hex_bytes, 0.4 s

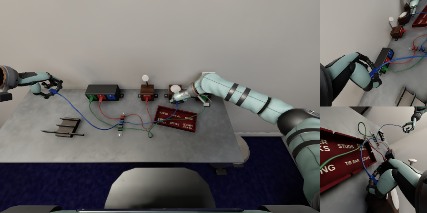R 83 528 363, -12 97 21, -99 -10 -11, 2, tips 15 28 91, 16 48 91, 5 38 52. L -388 358 291, 2 100 0, -42 1 -91, 5, tips 16 -26 90, 17 -50 91, 6 -38 53. Base. Head 0 50. Camera 555, 0 84 54, 100 0 0

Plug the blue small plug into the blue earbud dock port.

800804800800800800FFF80080080080080080080080080094C71B97684583DB6FFFF800800800800800800800800800800800800800800
